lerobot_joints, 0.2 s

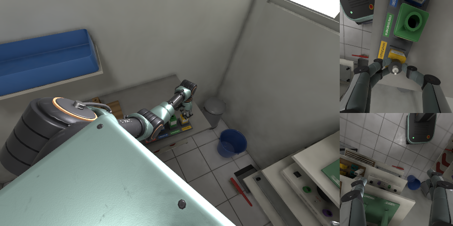R joints -6 77 124 76 -92 -57, 375 -404 368, 0 0 -100, 0 100 0, 126, tips 0 -75 146, 12 74 147, -12 74 147. L joints 31 8 52 7 -83 -110, 568 309 114, 0 0 -100, 26 97 0, 20, tips 0 19 145, 12 -18 146, -12 -19 147. Torso joints 925. Base. Head 40 55. Camera 109 45 875, 44 37 -82, 64 -77 0
{"right_j1.pos": -6.3, "right_j2.pos": 77.4, "right_j3.pos": 123.8, "right_j4.pos": 76.1, "right_j5.pos": -91.7, "right_j6.pos": -57.1, "right_grip.pos": 100, "right_thumb_x.pos": 0.0, "right_thumb_y.pos": -74.9, "right_thumb_z.pos": 145.6, "right_index_x.pos": 11.5, "right_index_y.pos": 73.7, "right_index_z.pos": 146.7, "right_middle_x.pos": -11.5, "right_middle_y.pos": 73.7, "right_middle_z.pos": 146.7, "left_j1.pos": 30.6, "left_j2.pos": 7.8, "left_j3.pos": 52.3, "left_j4.pos": 6.8, "left_j5.pos": -83.2, "left_j6.pos": -109.9, "left_grip.pos": 16, "left_thumb_x.pos": 0.0, "left_thumb_y.pos": 18.7, "left_thumb_z.pos": 145.2, "left_index_x.pos": 11.5, "left_index_y.pos": -17.9, "left_index_z.pos": 146.5, "left_middle_x.pos": -11.5, "left_middle_y.pos": -19.0, "left_middle_z.pos": 146.5, "t1.pos": 924.5, "forward.pos": 0.0, "left.pos": 0.0, "turn_left.pos": 0.0, "pan.pos": 39.9, "tilt.pos": 55.1}

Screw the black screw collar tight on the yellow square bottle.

{"right_j1.pos": -6.4, "right_j2.pos": 77.6, "right_j3.pos": 123.9, "right_j4.pos": 76.2, "right_j5.pos": -91.5, "right_j6.pos": -57.0, "right_grip.pos": 100, "right_thumb_x.pos": 0.0, "right_thumb_y.pos": -74.9, "right_thumb_z.pos": 145.6, "right_index_x.pos": 11.5, "right_index_y.pos": 73.6, "right_index_z.pos": 146.8, "right_middle_x.pos": -11.5, "right_middle_y.pos": 73.6, "right_middle_z.pos": 146.8, "left_j1.pos": 30.9, "left_j2.pos": 7.7, "left_j3.pos": 51.9, "left_j4.pos": 6.8, "left_j5.pos": -83.0, "left_j6.pos": -139.3, "left_grip.pos": 4, "left_thumb_x.pos": 0.0, "left_thumb_y.pos": 2.0, "left_thumb_z.pos": 138.5, "left_index_x.pos": 11.5, "left_index_y.pos": -5.2, "left_index_z.pos": 141.9, "left_middle_x.pos": -11.5, "left_middle_y.pos": -5.2, "left_middle_z.pos": 141.7, "t1.pos": 924.6, "forward.pos": 0.0, "left.pos": -0.1, "turn_left.pos": 0.0, "pan.pos": 39.8, "tilt.pos": 55.1}
